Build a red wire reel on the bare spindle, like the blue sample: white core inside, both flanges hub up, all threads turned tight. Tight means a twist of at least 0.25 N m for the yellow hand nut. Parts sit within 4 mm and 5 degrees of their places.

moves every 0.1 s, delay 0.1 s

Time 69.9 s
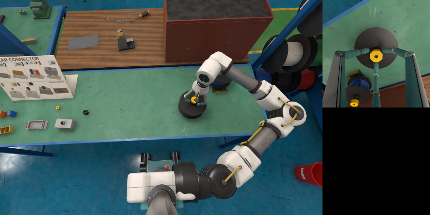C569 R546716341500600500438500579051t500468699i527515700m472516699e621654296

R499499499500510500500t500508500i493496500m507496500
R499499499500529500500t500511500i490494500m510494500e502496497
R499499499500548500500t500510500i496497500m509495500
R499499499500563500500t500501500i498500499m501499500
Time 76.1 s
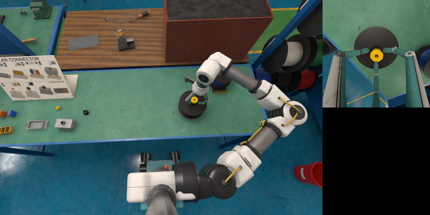C569 R546716341500600500582500557051t500468699i527516699m472516699e621653296

R499499499500431500500e501500498
R499499499500430500500
R499499499500430500500
R499499499500430500500
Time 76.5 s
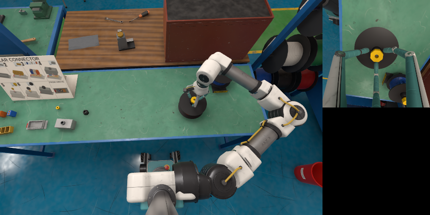C569 R546716341500600500515500599051t500468699i527516699m472516699e622653295

R499499499500434499500
R499498499500453499500
hold
R499498499500492500500
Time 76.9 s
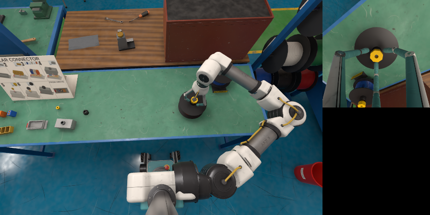C569 R546717341500600500444500583051t500468699i527516699m472516699e621654296

R499499499
hold
hold
R498499499500503500500t500505500i496497500m505497500
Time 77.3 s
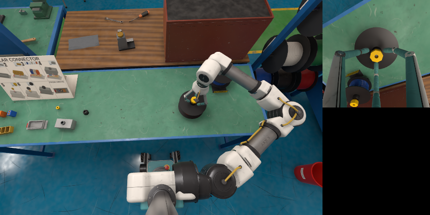C569 R546716341500600500438500578051t500468699i527516699m472516699e621654296

R498499499500510500500t500511500i491495500m509495500
R499499499500529500500t500512500i490494500m510494500e501497498
R499499499500548500500t500503499i495497499m505497499
R499499499500562500500t500514495i482490493m520488492
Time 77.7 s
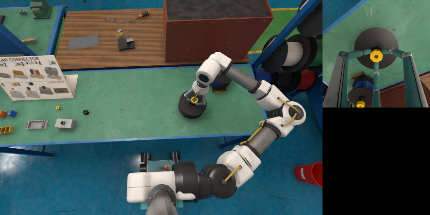C569 R546716341500600500453500589037t500476700i521511700m478513700e621654296

R499499499500568500500t500523490i468485486m531480485
R499498499500570500500t500523492e501498498
R499498499501571500500i468488487m529479486
R499498499501571500500t500523492i465488486m530477485
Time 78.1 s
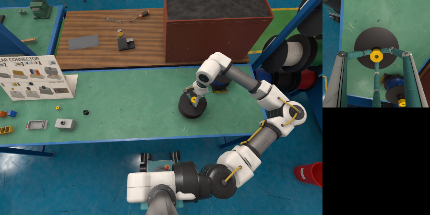C569 R546717341500600500529500596033t500478698i521509699m481514699e621654296

R500498498500570500500t500526490i461486483m534474482
R500498498500570500500t500523492i465489486m530477485e501498498
R500498498500570500500t500526491i461486483m534474483
R500498498500571500500t500530489i456484480m538472480
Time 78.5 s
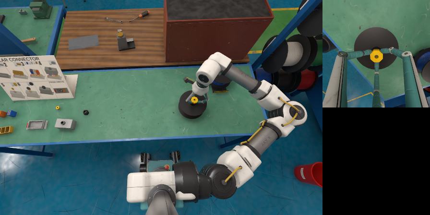C569 R546717341500600500590500544033t500478698i521509699m480513699e622653295

R500498498500571500500t500531488i454484478m540470478
R500498497500570500500e501498498
R500498497500570500500
R500498496500570500500i454485479
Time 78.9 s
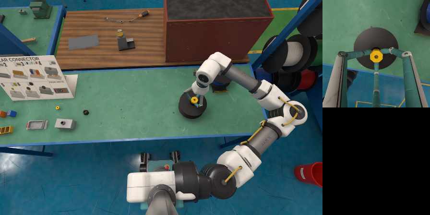C569 R546717341500600500593500464033t500478698i520509698m480513699e622653295

R499498496500570501500
R499498496500570501500e502499497
R498498496500570500500e503497497
R498498496500571500500i454486479m541471477e500496499
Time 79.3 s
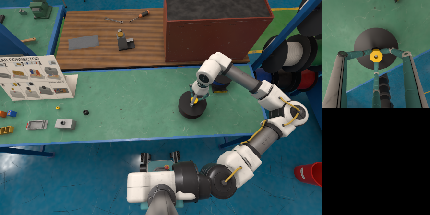C569 R546717341500600501538501407033t500478698i520509698m479512699e622652295

R498498497500570500500e500497499
R497498497500570500500
R497498497500570501500
R496498498500570501500
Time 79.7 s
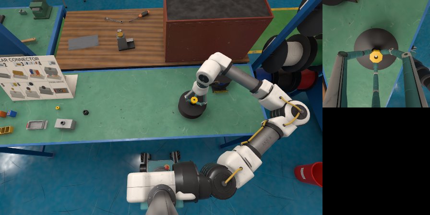C569 R546717341500600500458500409033t500478698i518511698m477511699e621651295

R496498498500570501500e501498498
R496498499500570500500
R496498499500570500500i458484479m544474477
R497498500500570500500
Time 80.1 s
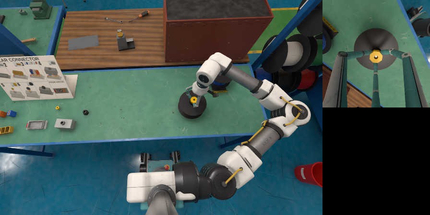C569 R546717341500600500405500468033t500478698i517511698m477511699e621650295

R497498500500567500500
R498498500500548500500
R498498500500526500500
hold
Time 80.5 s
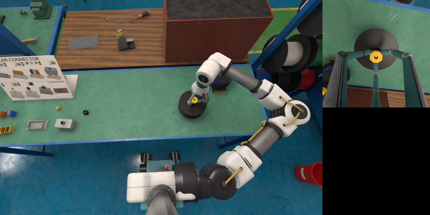C569 R546717340500600500407500536033t500478697i518511698m477511699e621650295

hold
hold
R499497500501499500500t500523492i468487486m535480485
R499497500501497500500t500508498i488496497m512493497e503497496
R499497500500493500500t500499500i501500500m499500500
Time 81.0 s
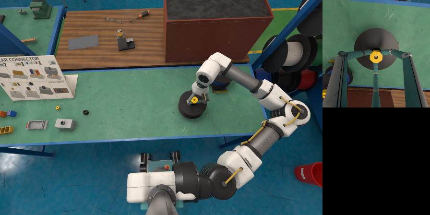C569 R546717340500600500408500540033t500478697i518511698m477511699e621650295

R499498501500486500500t500499500i501501500m499500500
R499498501500468500500t500499500i501501500m499501500
R499498500500450500500t500499500i501501500m499501500
R499499499500437500500t500496500i505502500m497503500
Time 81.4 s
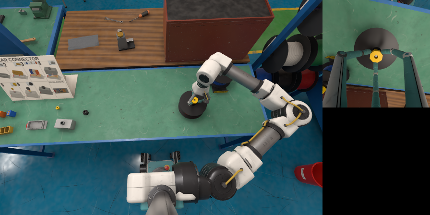C569 R546716340500600500403500526039t500475698i520513699m475512699e622649295

R499499499500432499500t500494501i507503500e502502498
R498499499500431499500
R498498499501430500500m500501500
R498499498500430500500m500501500
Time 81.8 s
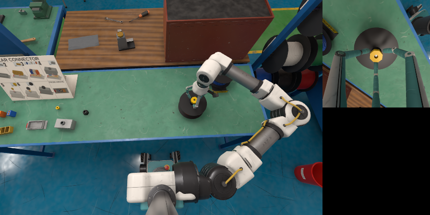C569 R546717341500600500412500453049t500469699i527516699m472515699e621650295

R499499499500430500500e503503497
R499499498500430499500
R499499499500430500500
R499499499500430500500t500499500e503502497
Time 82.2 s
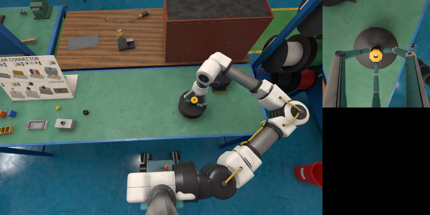C569 R546717341500600500474500403051t500469699i527517699m473516699e621651295

R500499499500431500500
R499498499501431500500
R499498498501430500500
R499499499500430500500e501500498
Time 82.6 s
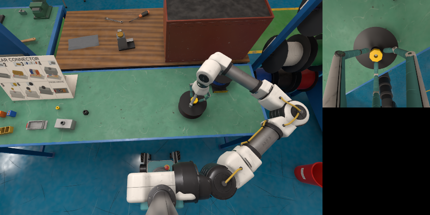C569 R546716341500600500552500415051t500468699i527517699m473516699e622652295

R499499499500430499500
R499499499500431499500
R499499499500430500500
R499499499500430500500
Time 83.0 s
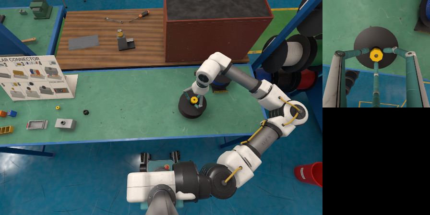C569 R546717341500600500598500480051t500468699i527517699m473516699e621652296

R499499499500430500500
R499499499500431500500e503501497
R499498499500431500500
R499498499500431500500
